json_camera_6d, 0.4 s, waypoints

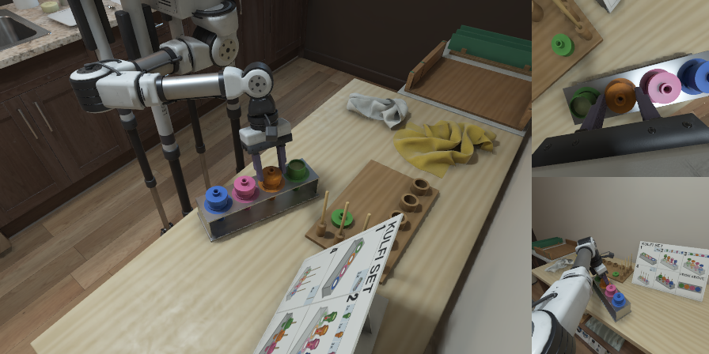R 13 -13 832, 14 86 49, -90 31 -30, 49. Base. Camera 1553, -2 -70 -71
{"arm": {"position": [0.013, -0.013, 0.832], "rotation": [0.409, 0.401, -0.820, -0.902, 0.312, -0.297], "gripper": 0.049}, "base": [0.000, 0.000, 0.000]}

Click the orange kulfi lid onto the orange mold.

{"arm": {"position": [0.014, 0.000, 0.842], "rotation": [0.408, 0.401, -0.820, -0.902, 0.315, -0.295], "gripper": 0.040}, "base": [0.000, 0.000, 0.000]}
